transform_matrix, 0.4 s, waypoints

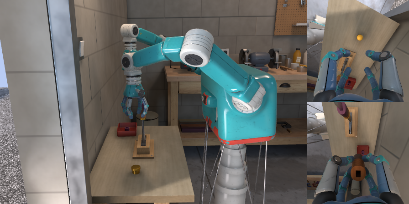R 510 -116 366, -1 -1 -100, 69 -72 0, 28, tips 0 -20 123, 22 0 122, 0 21 122, -20 0 123. L 491 195 258, -1 0 -100, 42 91 0, 52, tips 0 33 123, 32 0 123, 0 -33 123, -33 0 123. Base. Camera 462 1248 604, -4 -96 -27, -100 5 -2
right matrix: 0.719 0.695 -0.007 0.510 0.695 -0.719 -0.005 -0.116 -0.009 -0.001 -1.000 0.366; gripper: 0.028; thumb: 0.000 -0.020 0.123; index: 0.022 0.000 0.122; middle: 0.000 0.021 0.122; ring: -0.020 0.000 0.123
left matrix: -0.905 0.425 -0.006 0.491 0.425 0.905 0.002 0.195 0.006 0.000 -1.000 0.258; gripper: 0.052; thumb: 0.000 0.033 0.123; index: 0.032 0.000 0.123; middle: 0.000 -0.033 0.123; ring: -0.033 0.000 0.123
base: 0.000 0.000 0.000

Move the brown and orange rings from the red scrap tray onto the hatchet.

right matrix: 0.725 0.689 -0.007 0.463 0.689 -0.725 -0.006 0.015 -0.009 -0.001 -1.000 0.384; gripper: 0.013; thumb: 0.000 -0.007 0.116; index: 0.003 0.000 0.113; middle: 0.000 0.004 0.114; ring: -0.001 0.000 0.113
left matrix: -0.990 0.143 -0.004 0.494 0.143 0.990 0.000 0.216 0.004 -0.001 -1.000 0.100; index: 0.032 0.000 0.124; middle: 0.000 -0.032 0.123; ring: -0.034 0.000 0.123
